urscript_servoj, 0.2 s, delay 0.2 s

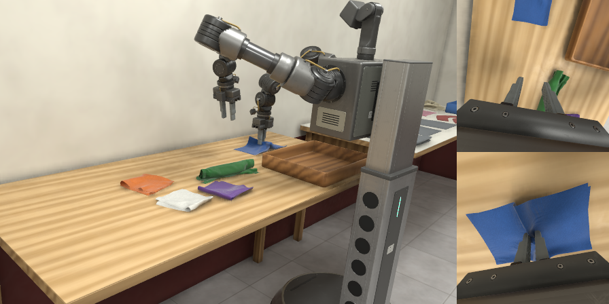R joints 100 -4 -126 80 -55 16 -10, 546 -27 834, 0 0 -100, 10 -99 0, 10. L joints 123 46 -121 119 -62 20 78, 471 273 1002, 2 -21 -98, -100 -9 0, 39. Torso joints 701. Base. Camera -769 1437 1346, 70 -66 -28, -67 -74 7
servoj([1.7469, -0.0624, -2.1934, 1.3958, -0.9663, 0.2784, -0.1832]) # right
rq_move(232) # right
servoj([2.1531, 0.8074, -2.1049, 2.0722, -1.0822, 0.3480, 1.3563]) # left
rq_move(165) # left
set_torso([0.701])
set_base([0.000, 0.000, 0.0000])

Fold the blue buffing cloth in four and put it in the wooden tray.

servoj([1.7834, -0.0548, -2.1720, 1.4168, -0.9876, 0.3014, -0.1767]) # right
rq_move(243) # right
set_base([0.000, 0.000, 0.0002])
